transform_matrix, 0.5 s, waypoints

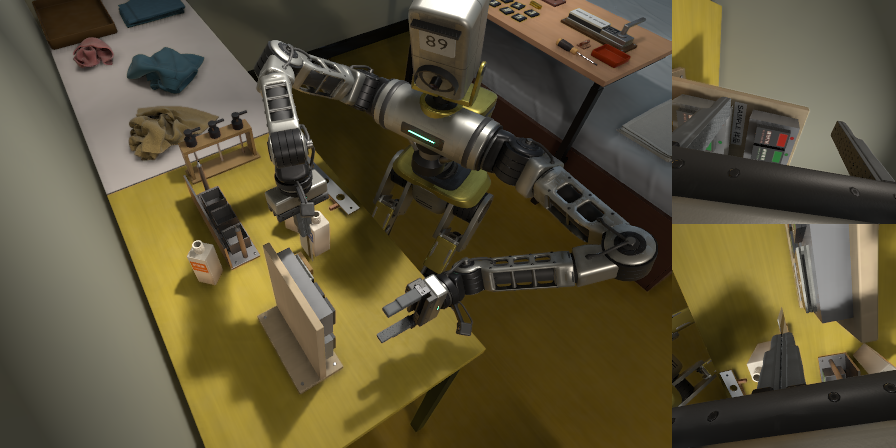R 492 -48 279, 2 12 -99, 95 -32 -2, 0. L 532 195 215, 94 -35 1, 0 2 100, 110. Base. Camera 877 345 995, -48 -38 -79, -62 78 0
right matrix: 0.322 0.946 0.024 0.492 0.939 -0.323 0.121 -0.048 0.122 -0.016 -0.992 0.279; gripper: 0.000
left matrix: 0.353 -0.001 0.936 0.532 0.936 0.019 -0.353 0.195 -0.018 1.000 0.007 0.215; gripper: 0.110
base: 0.000 0.000 0.000

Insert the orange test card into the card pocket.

right matrix: 0.335 0.941 0.049 0.531 0.932 -0.338 0.132 -0.008 0.141 0.001 -0.990 0.345
left matrix: 0.344 -0.009 0.939 0.533 0.939 0.002 -0.344 0.205 0.002 1.000 0.009 0.215
base: 0.000 0.000 -0.001
